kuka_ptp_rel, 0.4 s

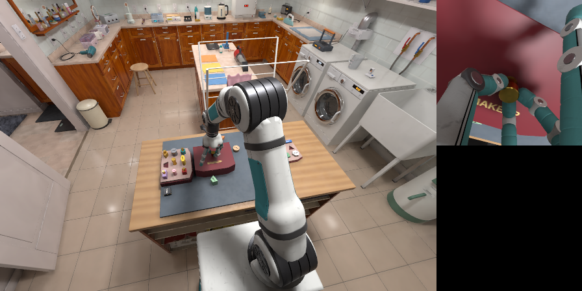R joints -10 34 102 0 43 130, 592 91 114, 0 0 -100, -50 -87 0, 17, tips 0 -16 146, 94 -31 144, 10 14 146, -10 14 146, -96 -31 143. Torso joints 756. Base. Camera 20 173 839, 64 -13 -76, -19 -98 0

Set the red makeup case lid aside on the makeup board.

PTP_REL {A1 0.93, A2 -6.13, A3 1.28, A4 0.04, A5 5.03, A6 -6.98}
GRIP(2.8)
